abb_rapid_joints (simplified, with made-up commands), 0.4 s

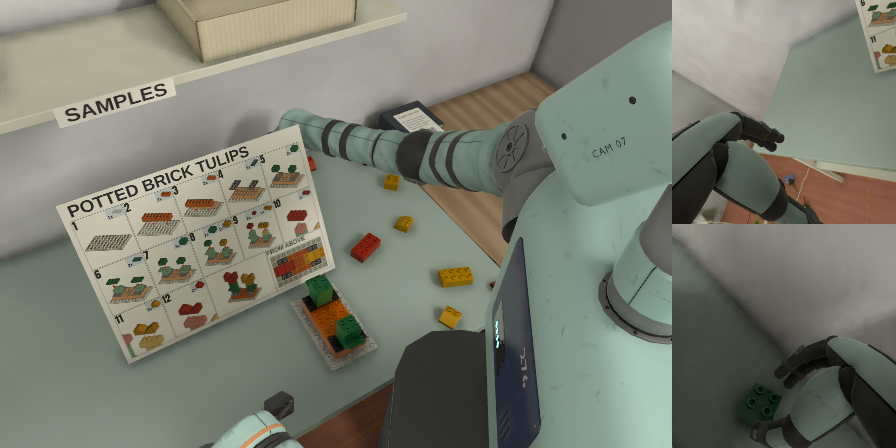R joints 24 44 2 45 83 -49 5, 525 -541 798, 16 36 -92, 91 -42 0, 45, tips 12 11 104, 20 68 105, 5 68 105. L joints 70 57 -71 138 79 -112 131, 386 122 1014, 0 0 -100, -100 0 0, 81, tips 13 10 103, 18 -89 104, 3 -90 105. Torso joints 311. Base. Camera 226 253 1630, 7 -66 -75, -99 -16 4
T_ROB_R: MoveAbsJ [24.2,44.1,2.2,44.8,83.1,-48.8,5.1], v10, fine, tool0;
T_ROB_R: g_MoveTo 44.6;
T_ROB_R: Set_thumb [12.2,10.5,104.2];
T_ROB_R: Set_index [20.4,67.8,105.1];
T_ROB_R: Set_middle [5.4,67.6,104.9];
T_ROB_L: MoveAbsJ [70.2,57.0,-70.8,138.1,79.1,-112.0,131.4], v10, fine, tool0;
T_ROB_L: g_MoveTo 80.6;
T_ROB_L: Set_thumb [12.8,10.3,103.3];
T_ROB_L: Set_index [17.8,-89.0,104.3];
T_ROB_L: Set_middle [3.4,-89.5,105.2];
Set_torso [310.6];
Set_base [0.0,0.0,0.0];

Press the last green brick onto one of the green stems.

T_ROB_R: MoveAbsJ [26.3,41.6,2.4,39.2,82.9,-45.3,-0.3], v60, fine, tool0;
T_ROB_R: g_MoveTo 33.6;
T_ROB_R: Set_thumb [13.2,16.5,104.2];
T_ROB_R: Set_index [20.4,62.8,105.1];
T_ROB_R: Set_middle [5.4,62.6,104.9];
T_ROB_L: MoveAbsJ [70.2,57.0,-70.8,138.2,79.1,-112.0,131.5], v10, fine, tool0;
